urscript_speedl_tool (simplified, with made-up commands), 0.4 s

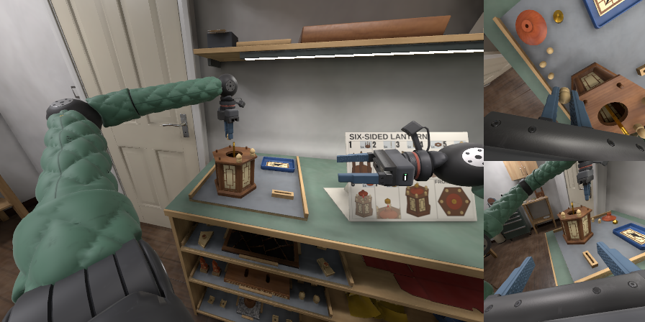R 267 202 380, -86 26 43, 45 0 89, 110. L -60 216 722, 0 100 0, 52 0 -85, 19. Base. Camera 418, 0 43 90, 100 0 0

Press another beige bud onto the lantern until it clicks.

right: speedl(in_tool([0.000, -0.001, -0.001, 0.00, 0.00, 0.00]), a=5)
right: rq_move(1)
left: speedl(in_tool([-0.137, 0.169, -0.062, 0.00, 0.00, 0.00]), a=5)
left: rq_move(255)
set_base([0.000, 0.000, 0.000])
